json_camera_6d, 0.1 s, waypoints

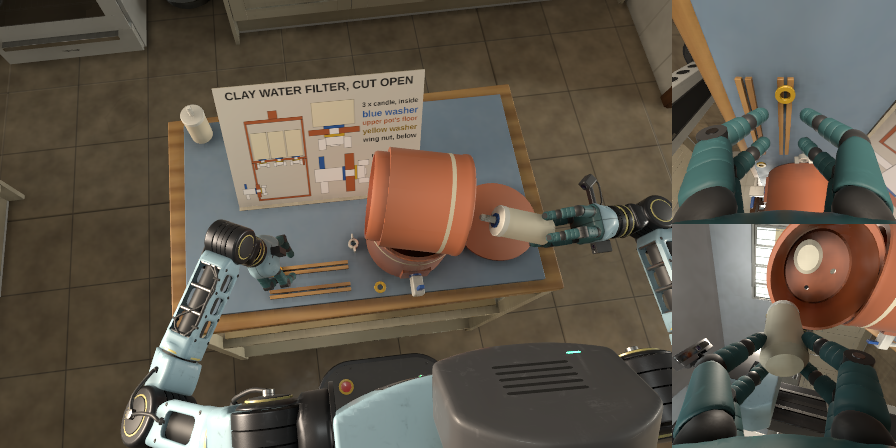R 362 10 882, -97 9 -22, -19 21 96, 34, tips 19 -25 130, 19 26 131, -19 24 131, -19 -24 131. L -114 90 1080, 31 27 91, -11 -94 32, 32, tips 19 24 131, 19 -24 131, -19 -24 131, -19 24 131. Base. Camera 1941, 0 -32 -95
{"right": {"position": [0.362, 0.010, 0.882], "rotation": [-0.137, -0.972, 0.189, -0.193, 0.214, 0.958], "gripper": 0.034, "thumb": [0.019, -0.025, 0.130], "index": [0.019, 0.026, 0.131], "middle": [-0.019, 0.024, 0.131], "ring": [-0.019, -0.024, 0.131]}, "left": {"position": [-0.114, 0.090, 1.080], "rotation": [-0.943, 0.202, 0.266, -0.112, -0.941, 0.319], "gripper": 0.032, "thumb": [0.019, 0.024, 0.131], "index": [0.019, -0.024, 0.131], "middle": [-0.019, -0.024, 0.131], "ring": [-0.019, 0.024, 0.131]}, "base": [0.000, 0.000, 0.000]}

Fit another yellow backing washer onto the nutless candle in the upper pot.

{"right": {"position": [0.365, 0.013, 0.891], "rotation": [-0.191, -0.868, 0.457, -0.128, 0.484, 0.866], "gripper": 0.019, "thumb": [0.018, -0.002, 0.121], "index": [0.020, -0.010, 0.114], "middle": [-0.018, -0.012, 0.113], "ring": [-0.018, 0.011, 0.114]}, "left": {"position": [-0.115, 0.090, 1.079], "rotation": [-0.943, 0.202, 0.266, -0.112, -0.941, 0.318], "gripper": 0.031, "thumb": [0.019, 0.024, 0.131], "index": [0.019, -0.024, 0.131], "middle": [-0.019, -0.024, 0.131], "ring": [-0.019, 0.025, 0.131]}, "base": [0.000, 0.000, 0.001]}
